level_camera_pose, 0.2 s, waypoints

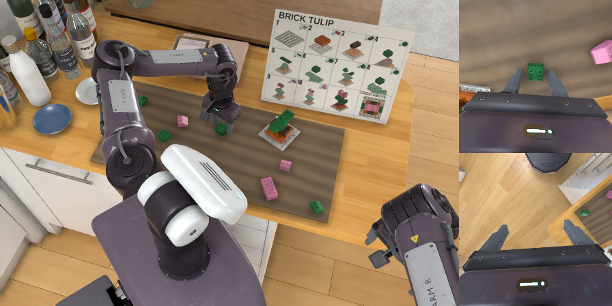R 323 853 288, 0 100 0, -56 0 83, 110. L -22 1136 829, 0 100 -1, -81 0 59, 50. Base. Camera 1176, 0 84 54, 100 0 0
R581713322500600500444500583110 L495784457500600499419500559050 B500500500

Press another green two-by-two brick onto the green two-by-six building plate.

L495786457500600499419500559020
